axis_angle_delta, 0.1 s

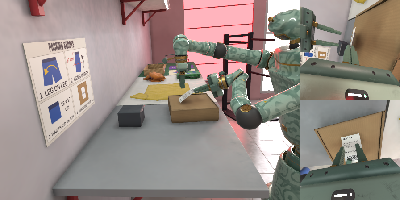R 656 -70 155, 0 1 -100, 9 -100 -1, 34. L 582 -57 126, 91 -25 -32, -34 -4 -94, 0. Base. Camera 690 1084 435, 12 -95 -29, -99 -10 -7

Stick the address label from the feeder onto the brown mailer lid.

right position: 0.0 0.0 0.0
left position: 0.0 0.0 -0.5; gripper: 0.4
base: 0.0 0.0 0.0
